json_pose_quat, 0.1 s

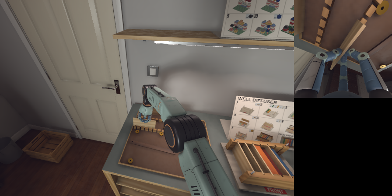R 601 374 953, 0 14 -99, -100 -1 0, 3, tips 0 -11 147, 7 6 146, -5 6 146. Base. Camera 55 229 1573, 78 18 -60, 22 -98 0
{"arm": {"position": [0.601, 0.374, 0.953], "rotation": [0.050, -0.708, 0.703, 0.051], "gripper": 0.003, "thumb": [0.000, -0.011, 0.147], "index": [0.007, 0.006, 0.146], "middle": [-0.005, 0.006, 0.146]}, "base": [0.000, 0.000, 0.000]}

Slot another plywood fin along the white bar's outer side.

{"arm": {"position": [0.601, 0.374, 0.967], "gripper": 0.000, "thumb": [0.000, -0.001, 0.142], "index": [-0.002, -0.001, 0.141], "middle": [0.004, -0.002, 0.140]}}
